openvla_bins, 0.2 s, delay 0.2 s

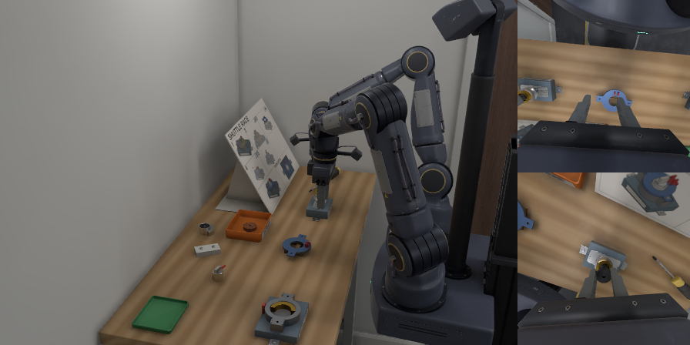R 197 28 1882, 1 92 40, -21 -39 90, 25. L 182 77 1667, 1 92 40, -27 39 -88, 48. Base. Camera 1737, 0 -92 -40

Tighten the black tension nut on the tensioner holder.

128 128 128 128 122 125 83 128 128 128 128 128 128 111 128 128 128
